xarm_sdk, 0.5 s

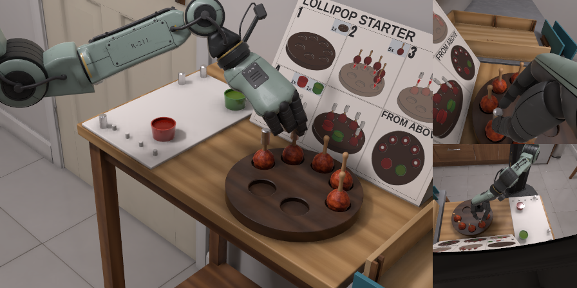R 474 -644 947, 38 -27 -89, -59 -81 0, 7, tips 19 39 149, 21 77 150, 8 53 81, -13 50 71. Camera -548 -942 1602, 76 34 -56, 42 -91 2
arm.set_servo_cartesian([474.1, -643.6, 947.4, -180.0, -27.7, -35.8])
arm.set_gripper_position(48)
arm.move_thumb(19.5, 39.2, 149.1)
arm.move_index(21.2, 76.9, 150.2)
arm.move_middle(8.0, 52.7, 80.6)
arm.move_ring(-13.2, 49.6, 71.5)

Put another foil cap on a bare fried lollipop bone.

arm.set_servo_cartesian([490.5, -572.8, 968.3, -180.1, -28.1, -31.6])
arm.set_gripper_position(207)
arm.move_thumb(19.5, 23.7, 149.1)
arm.move_index(19.3, 89.2, 150.2)
arm.move_middle(8.1, 52.3, 89.2)
arm.move_ring(-13.2, 48.6, 78.9)
